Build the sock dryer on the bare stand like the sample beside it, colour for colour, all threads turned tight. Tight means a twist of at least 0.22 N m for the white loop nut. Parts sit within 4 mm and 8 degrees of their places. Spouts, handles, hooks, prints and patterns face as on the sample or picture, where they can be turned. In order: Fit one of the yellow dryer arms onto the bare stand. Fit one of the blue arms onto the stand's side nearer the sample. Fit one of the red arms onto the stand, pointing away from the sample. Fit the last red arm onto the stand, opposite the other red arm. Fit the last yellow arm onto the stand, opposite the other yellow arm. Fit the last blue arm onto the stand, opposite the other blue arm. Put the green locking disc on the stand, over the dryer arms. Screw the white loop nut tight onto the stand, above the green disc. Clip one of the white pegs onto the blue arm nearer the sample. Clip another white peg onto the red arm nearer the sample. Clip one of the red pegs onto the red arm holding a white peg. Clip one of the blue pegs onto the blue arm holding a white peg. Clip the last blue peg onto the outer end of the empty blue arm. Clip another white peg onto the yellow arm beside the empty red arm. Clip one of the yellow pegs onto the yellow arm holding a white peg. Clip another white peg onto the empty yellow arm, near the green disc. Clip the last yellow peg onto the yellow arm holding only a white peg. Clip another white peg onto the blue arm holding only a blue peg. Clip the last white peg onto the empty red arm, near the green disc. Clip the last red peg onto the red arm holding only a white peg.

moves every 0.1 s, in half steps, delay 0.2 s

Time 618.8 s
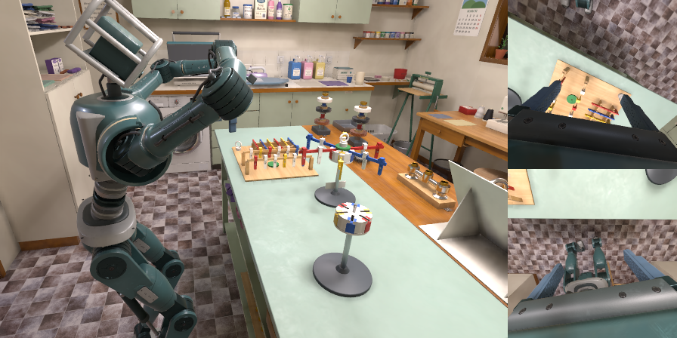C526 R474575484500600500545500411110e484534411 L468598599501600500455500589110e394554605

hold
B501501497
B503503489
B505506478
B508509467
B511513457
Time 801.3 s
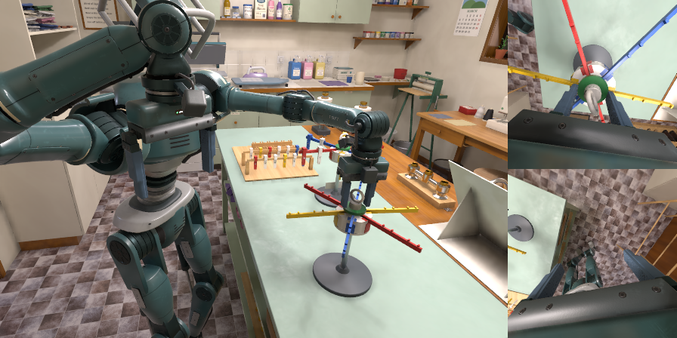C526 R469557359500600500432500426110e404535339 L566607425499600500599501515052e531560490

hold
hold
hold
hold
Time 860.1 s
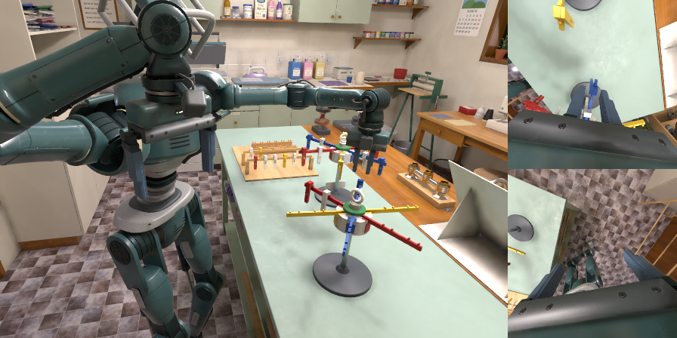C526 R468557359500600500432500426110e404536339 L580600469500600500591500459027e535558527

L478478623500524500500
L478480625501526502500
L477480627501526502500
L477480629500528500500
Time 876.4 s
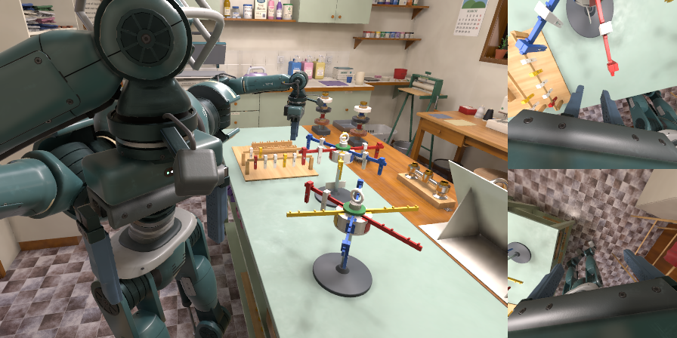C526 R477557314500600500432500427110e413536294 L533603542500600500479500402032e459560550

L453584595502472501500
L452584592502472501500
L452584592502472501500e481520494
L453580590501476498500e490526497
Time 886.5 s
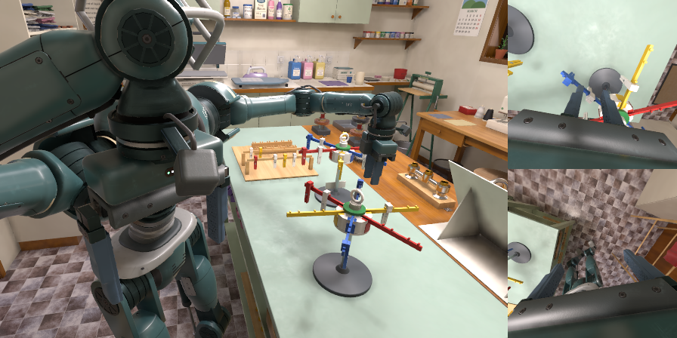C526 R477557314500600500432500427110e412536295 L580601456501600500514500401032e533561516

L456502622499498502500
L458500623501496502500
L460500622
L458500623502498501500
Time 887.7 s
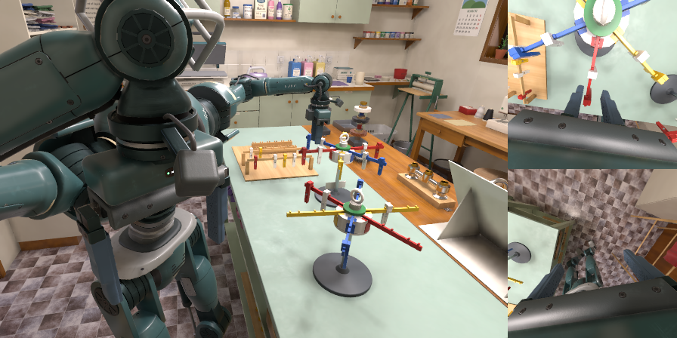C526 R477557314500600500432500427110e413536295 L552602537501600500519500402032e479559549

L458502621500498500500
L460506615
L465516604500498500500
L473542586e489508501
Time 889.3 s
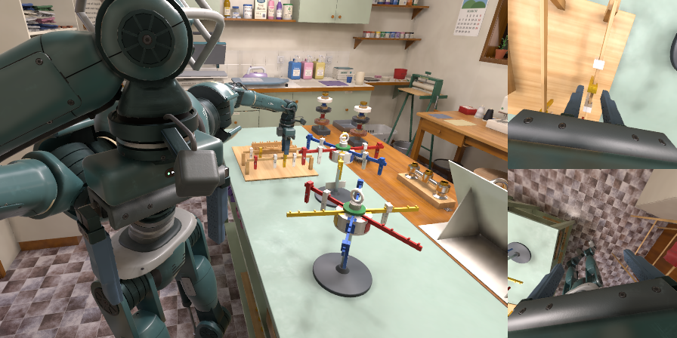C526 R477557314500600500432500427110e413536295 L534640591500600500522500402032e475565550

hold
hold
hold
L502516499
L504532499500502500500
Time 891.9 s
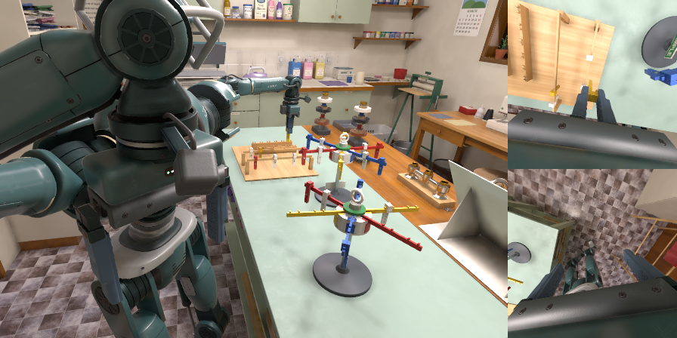C526 R477557314500600500432500427110e412536294 L538608583500600501522501402016e471559550

L536420419498502501500e522472496
L537440417e518460495
L543468402e524468495
L550488386498502499500
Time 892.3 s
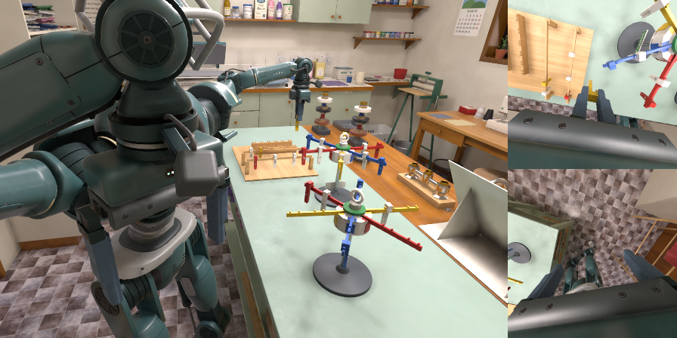C526 R477557314500600500432500427110e413536295 L545590567500600501521501402016e475553550

L554502378500504500500
L555500377
L555502377498502499500
L555502377498502499500
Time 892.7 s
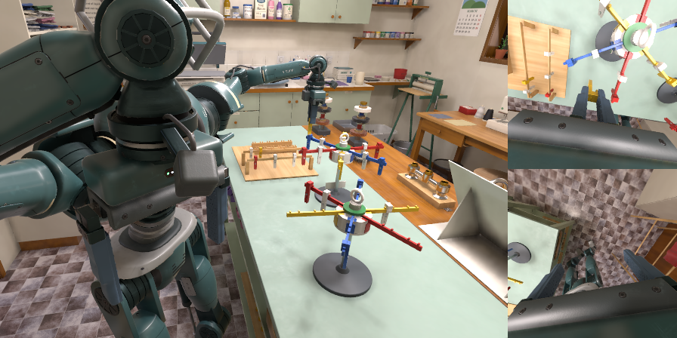C526 R477557314500600500432500427110e413536295 L556589542500600501520501402016e484553548

L556502375498504501500
L555500377
L555500377500504500500
L555498377e598528443
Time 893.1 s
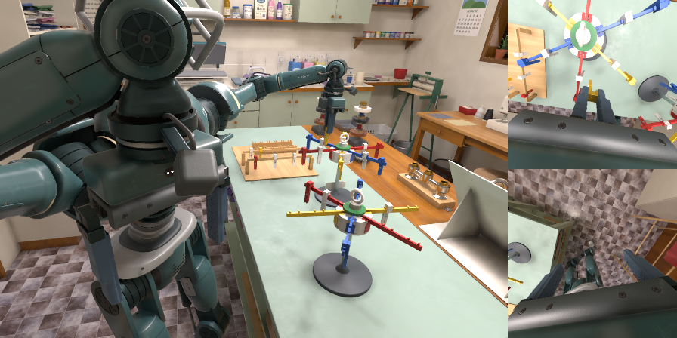C526 R477557314500600500432500427110e413536295 L568589516500600500518500402016e503559542

L557498377501502498500e594520434
L556498381501502498500e585508429
L554500378e581492424
Re502498501 L554500378500502500500e571474421
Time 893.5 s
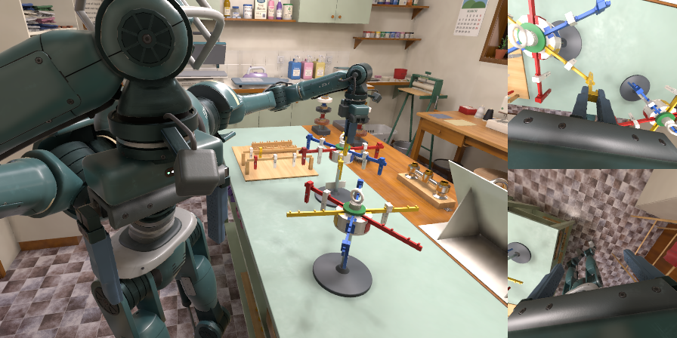C526 R477557314500600500432500427110e413536294 L579589490500600500516500401016e523564528

Re500500500 L554502378e565470415
L554504378501504498500e562476403
L557506377
L556508379
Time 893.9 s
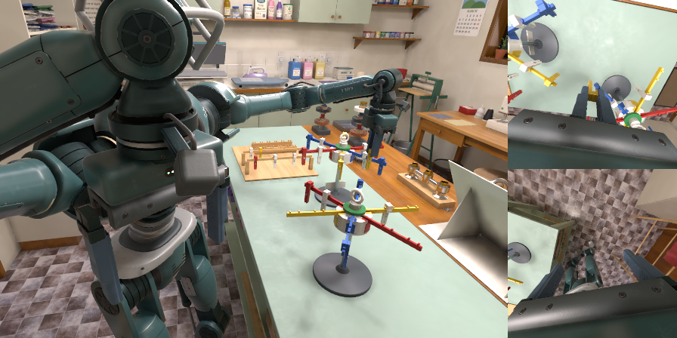C526 R477557314500600500432500427110e413536294 L592589461500600501514501401016e537558509

L553512382498502499500
L549516391
L536518419
L523516449
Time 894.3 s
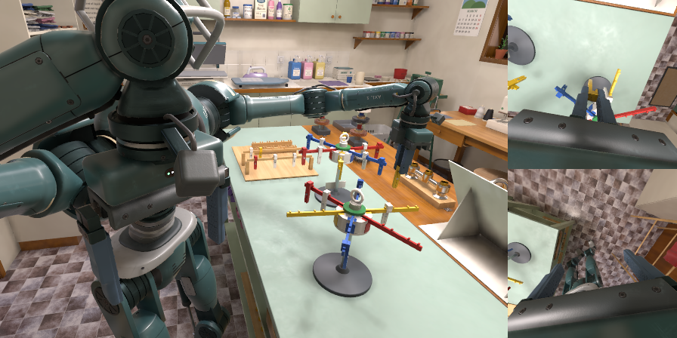C526 R477557314500600500432500427110e412536294 L602592437499600500513500401016e545556484

L513510477
L504504493
hold
hold
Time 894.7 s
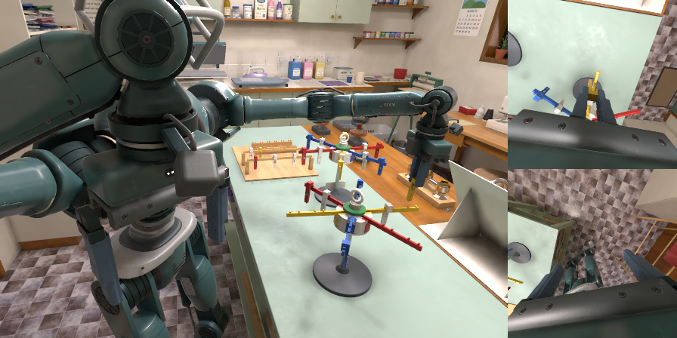C526 R477557314500600500432500427110e412536294 L605593432500600500513500401016e546556475

L502522499
L503544497
L504556495
L502552494
L500546492
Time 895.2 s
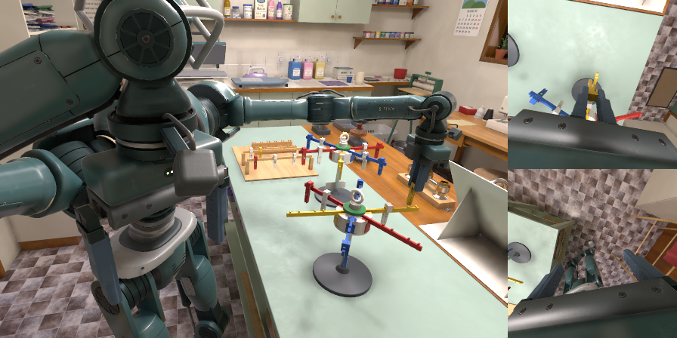C526 R477557314500600500432500427110e412536294 L605599431500600500513500401016e546559475

L500536494
L501528496
L501522498
L500522500
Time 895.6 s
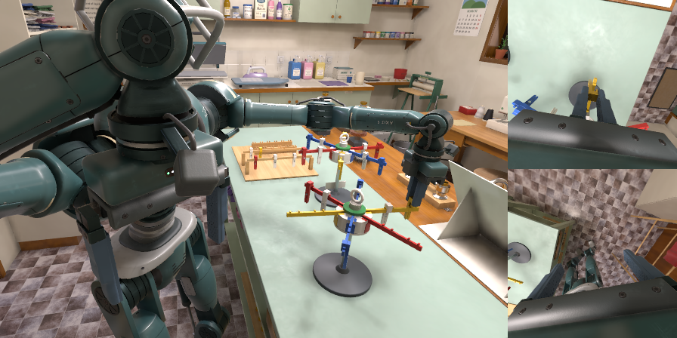C526 R477557314500600500432500427110e412536294 L605608430500600500513500401016e546563475

L497518503
L497522503
L497522503
hold
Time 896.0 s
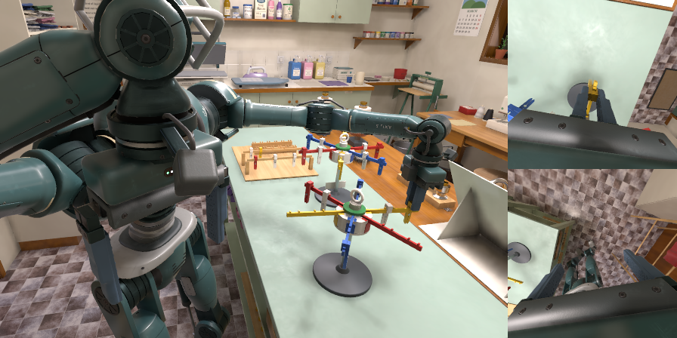C526 R477557314500600500432500427110e412536294 L606611430501600500513500401016e546564475

hold
L498516501
hold
L498514501501502502511
L498508501
L497502503
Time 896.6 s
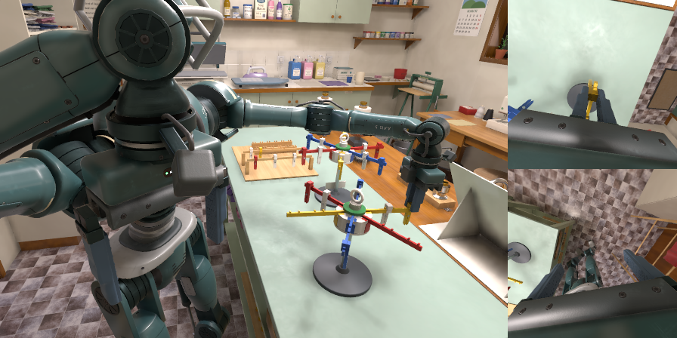C526 R477557314500600500432500427110e412536294 L606611430501600500513499401017e546564475

L499490502
hold
hold
hold
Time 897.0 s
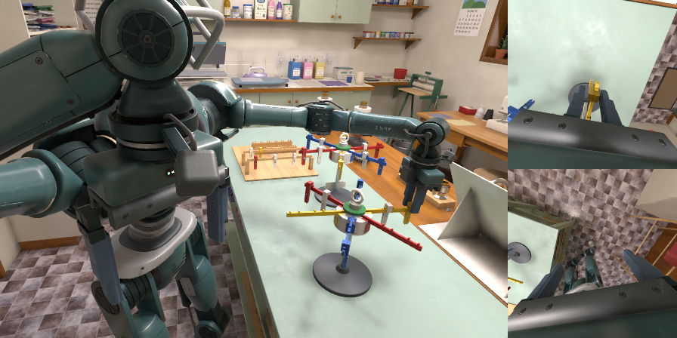C526 R477557314500600500432500427110e412536294 L605612431500600500512500401027e546564476

hold
hold
L500478500
L499458504
L495450515
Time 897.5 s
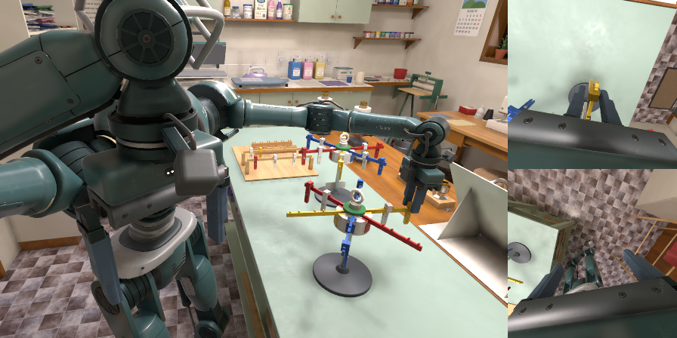C526 R477557314500600500432500427110e412536294 L605610431500600500512500401027e546564475

L488456532500498500505
L477470564
L465488596
L459500619
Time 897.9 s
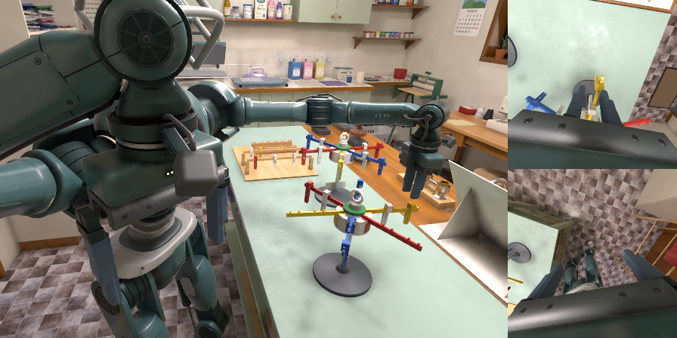C526 R477557314500600500432500427110e412536294 L602601440500600500513500401032e545560483

L455502624500498500500
L453502624
L452502628499498502500
L454502628499498502500
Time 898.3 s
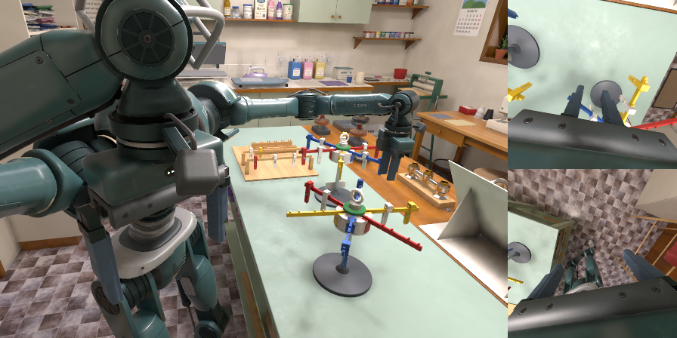C526 R477557314500600500432500427110e412536294 L594601463501600500514500401032e537563509

L455502626499498502500
L455502626
L455502626502498501500
L455502624502496501500
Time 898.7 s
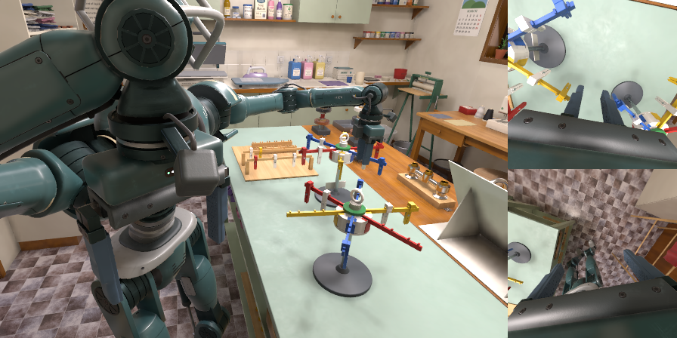C526 R477557314500600500432500427110e412536294 L584601490501600500515500401032e522562529

L455500624
L455500626500498500500
L455500626500498500500
L455502624500496500500e430490532
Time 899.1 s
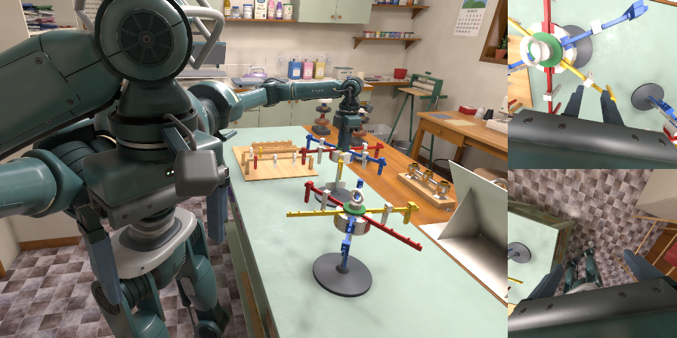C526 R477557314500600500432500427110e412536294 L573601520501600500517500402032e505560541

L455504626e438494526
L455504626e444496519
L455502626500498500500
L455502626
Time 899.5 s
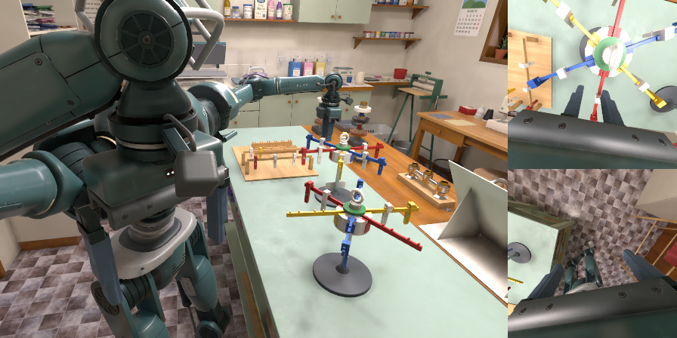C526 R477557314500600500432500427110e413536295 L565602543501600500519500402032e491558547

L455502626502496501500
L456504621
L459510613
L467532592
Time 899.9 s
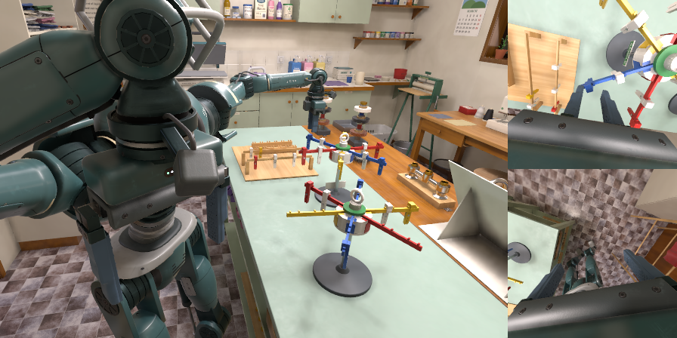C526 R477557314500600500432500427110e413536295 L555602570501600500521500402032e484557548

L475556570500498500500
L481586557e509514498
L482608553e520518497
L487618544e531518494
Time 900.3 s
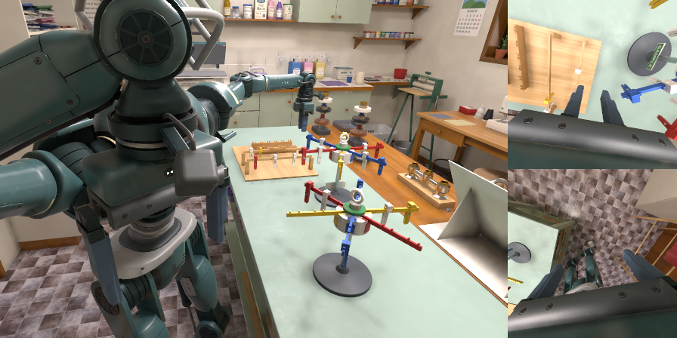C526 R477557314500600500432500427110e413536295 L549617588500600499522499402032e485557548

L490612535e540518491
L494588519
L498560508
L499530502
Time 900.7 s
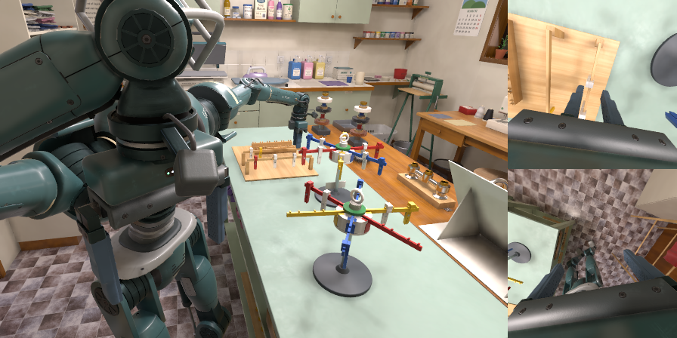C526 R477557314500600500432500427110e413536295 L547638594500600499522499402032e493562546

hold
hold
hold
L494516498
L492530498502498501500
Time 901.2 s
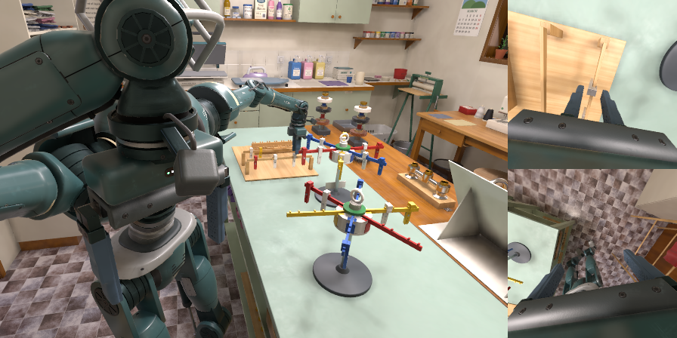C526 R477557314500600500432500427110e413536295 L547640594500600500522500402032e495562546

L494530498
L498522499
L500512500
hold
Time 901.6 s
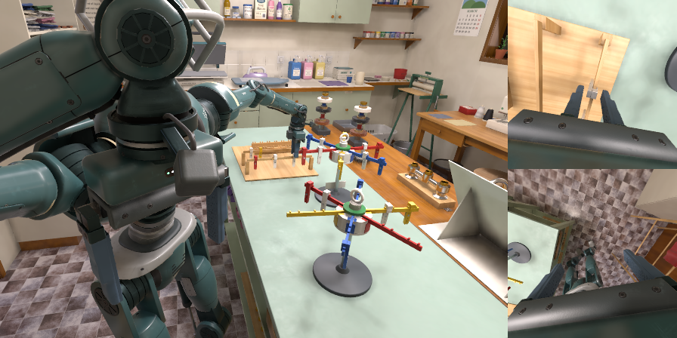C526 R477557314500600500432500427110e413536295 L546645594500600500523500403032e496563545

hold
L500500500500500500468
hold
hold
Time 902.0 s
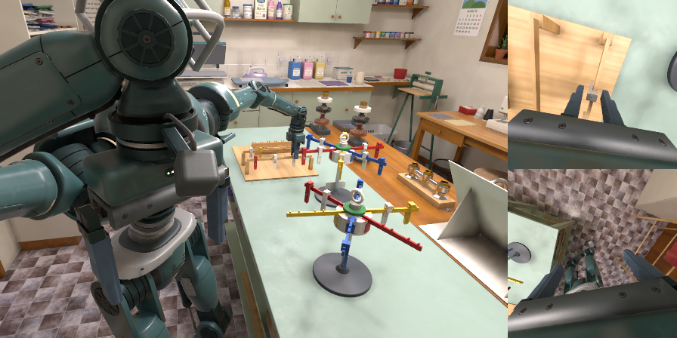C526 R477557314500600500432500427110e413536295 L546646594500600500523500403029e496563545

hold
hold
hold
hold
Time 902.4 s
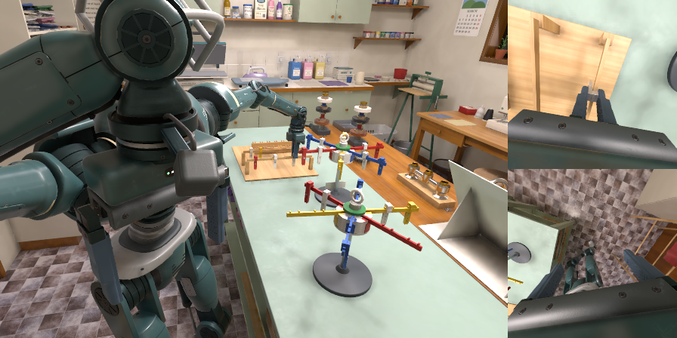C526 R477557314500600500432500427110e413536295 L546646594500600500523500403016e496563545

hold
L499478502
L499452504
L499416504
L498390501499502502500
L501378490499504502500e461488512
